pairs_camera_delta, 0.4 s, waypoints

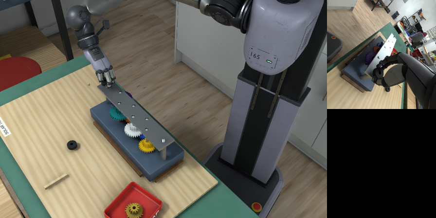R -178 -89 1055, -1 67 74, 59 61 -53, 23, tips 11 21 104, 20 57 105, 5 58 106, -8 34 51. Base. Camera 1730, 1 -68 -74

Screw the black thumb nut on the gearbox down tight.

position x=-1 y=+1 z=+1 rotation rx=-0.6 ry=+39.4 rz=+43.5 grip=-15 thumb thumb_x=+3 thumb_y=+10 thumb_z=-3 index index_x=-1 index_y=-5 index_z=-1 middle middle_x=+0 middle_y=-7 middle_z=-2 ring ring_x=+0 ring_y=+1 ring_z=-3 | base forward=+0 left=+0 turn_left=+0.0
